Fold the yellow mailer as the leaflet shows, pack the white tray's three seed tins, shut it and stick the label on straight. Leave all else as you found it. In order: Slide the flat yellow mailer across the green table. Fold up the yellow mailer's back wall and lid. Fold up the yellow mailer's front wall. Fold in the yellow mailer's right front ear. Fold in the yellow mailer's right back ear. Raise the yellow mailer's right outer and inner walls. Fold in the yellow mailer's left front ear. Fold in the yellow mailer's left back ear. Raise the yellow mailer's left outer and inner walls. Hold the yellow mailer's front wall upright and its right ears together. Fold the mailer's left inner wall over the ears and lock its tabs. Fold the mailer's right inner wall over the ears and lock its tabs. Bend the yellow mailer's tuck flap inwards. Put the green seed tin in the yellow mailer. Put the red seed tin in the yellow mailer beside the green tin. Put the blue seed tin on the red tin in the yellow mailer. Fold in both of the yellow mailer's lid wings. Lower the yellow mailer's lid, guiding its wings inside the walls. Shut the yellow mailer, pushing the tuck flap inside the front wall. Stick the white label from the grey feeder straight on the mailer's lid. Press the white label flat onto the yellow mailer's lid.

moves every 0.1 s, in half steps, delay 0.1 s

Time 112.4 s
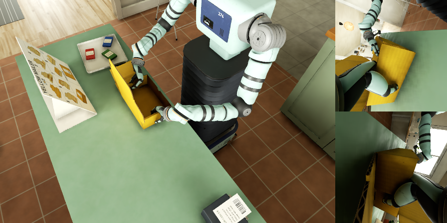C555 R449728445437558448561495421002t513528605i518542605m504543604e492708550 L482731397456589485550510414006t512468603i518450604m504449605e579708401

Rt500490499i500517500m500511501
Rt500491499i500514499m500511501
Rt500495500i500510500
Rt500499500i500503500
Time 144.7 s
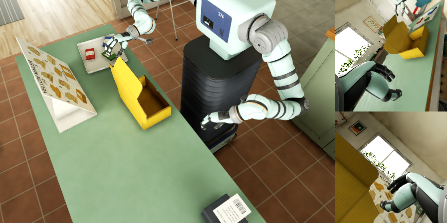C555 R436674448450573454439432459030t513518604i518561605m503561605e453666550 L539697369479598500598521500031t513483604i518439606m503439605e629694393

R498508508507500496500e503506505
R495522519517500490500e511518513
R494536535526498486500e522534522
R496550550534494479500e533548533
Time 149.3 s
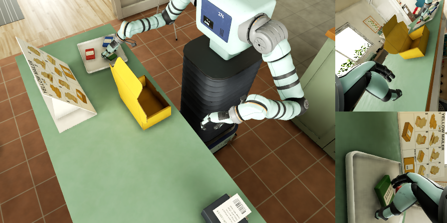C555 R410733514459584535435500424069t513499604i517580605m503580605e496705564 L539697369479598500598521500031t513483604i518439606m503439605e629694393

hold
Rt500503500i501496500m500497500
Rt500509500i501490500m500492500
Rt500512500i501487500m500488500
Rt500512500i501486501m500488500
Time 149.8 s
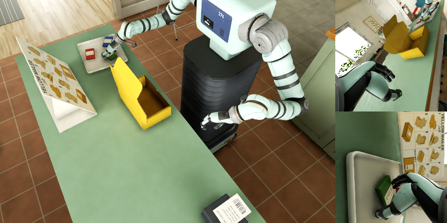C555 R410733514459584535435499424060t513503605i517577605m503575605e496705564 L539697369479598500598521500031t513483604i518439606m503439605e629694393

Rt500511500i501487501m500488500
Rt500502500i501498500m500500499
Rt500508500i501496500m500499499
Rt500515498i501492499m500497498
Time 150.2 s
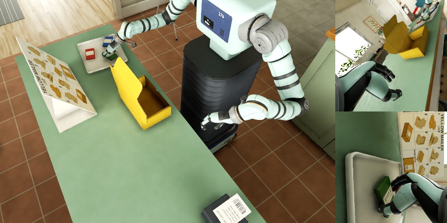C555 R410733514458584535435499424049t513508605i517570605m503570606e496705564 L540697369479598500598521500031t513483604i518439606m503439605e629694393

R501496502t500516498i500490499m500495499
R501468502t501516498i500488499m500492499
R501434502
R501418502t501516498i500488499
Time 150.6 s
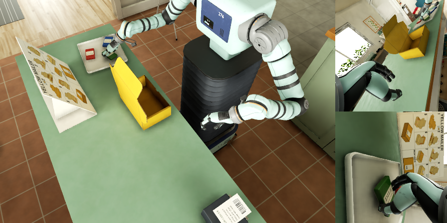C555 R410728514459584535435500424047t513510605i517570605m503570605e495704565 L539697369479598500598521500031t513483604i518439606m503439605e629694393

R502422500
R501450502
hold
hold
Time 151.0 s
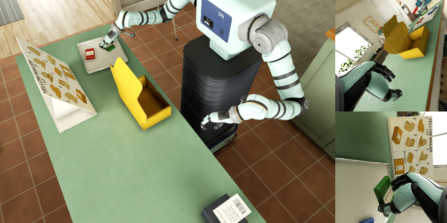C555 R410716514459584535435500424047t513510605i517569605m503569605e491702565 L539697369479598500598521500031t513483604i518439606m503439605e629694393

R502496500
R502496500
R506494493500498500500
R530486460500478500500
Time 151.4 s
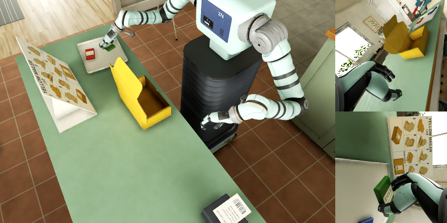C555 R410716514459584535435500424047t513510605i517569605m503569605e491702564 L539697369479598500598521500031t513483604i518439606m503439605e629694393

R555478425500458500500
R565476409500450500500
R568474405500448500500
R566474407500448500500t499517497i500489499m501493499e479496483
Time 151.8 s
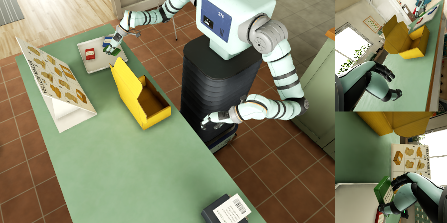C555 R423711494449584520466501406047t513510605i517569605m503569605e489701564 L539697369479598500598521500031t513483604i518439606m503439605e629694393

R566474407498448500500e473496475
R566476405499450498500e468496470
R566480405499452498500e467496459
R566482405498456500500e469500449
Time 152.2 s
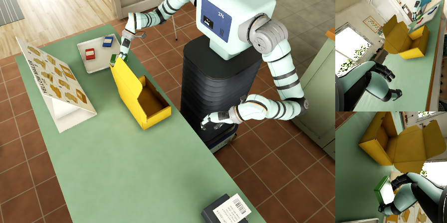C555 R437707473445584499502501400047t512510604i518569605m504570605e482700557 L539697369479598500598521500031t513483604i518439606m503439605e629694393

R566488405498462500500e473502440
R565492402499466498500t502517498e478504429
R565494400499470498500e484504422
R565498402500472500500e491506420
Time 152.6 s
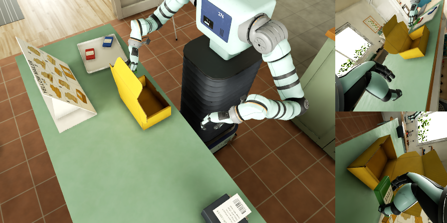C555 R451705450448584485528501404047t512510604i518569605m504569605e477701541 L539697369479598500598521500031t513483604i518439606m503439605e629694393

R565498402500472500500e495504417
R565498400498474500500e498500415
R565498400498474500500e502496416
R565498402499474498500e506490415
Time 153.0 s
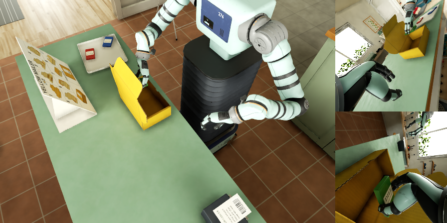C555 R465706428451584476546501411047t513510604i518569605m504569605e477701522 L539697368479598500598521500031t513483604i518439606m503439605e629694393

R561498410499474498500e507488421
R540498446498484500500
hold
R502496500
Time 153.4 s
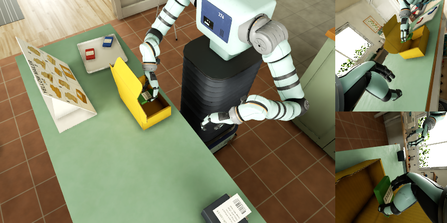C555 R473706415455584470556501417047t513510604i518569605m504569605e478699511 L540697368479598500598521500031t513483604i518439606m503439605e629694393

hold
R500502502
R494532499
R489564495
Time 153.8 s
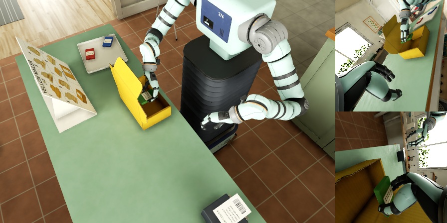C555 R473709414455584470556500417047t513510604i518569605m504569605e479700512 L540697368479598500598521500031t513483604i518439606m503439605e629694393

R490572498
R494566501
R496560501
R498554501
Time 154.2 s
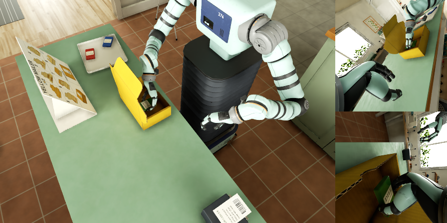C555 R471725413455584470556500417047t513510604i518569605m504569605e482703515 L539697369479598500598521500031t513483604i518439606m503439605e629694393

R501548502
R501536502t502513498i500492499m500495499
R500518502t501504500i500497500m500498500
Rt500499500i500501500m500501500
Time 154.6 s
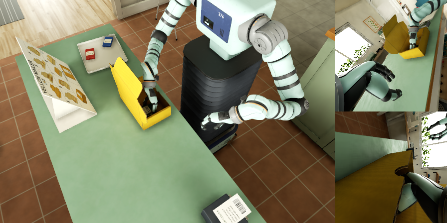C555 R471733413455584469556500417048t514509604i517569605m504569605e484705516 L540697368479598500598521500031t513483604i518439606m503439605e629694393

Rt499499500i500502500m500502500
Rt499499500i500503500m500503500
Rt499499500i500504500m500503500
Rt500496500i501506500m500504500
Rt500496500i501507500
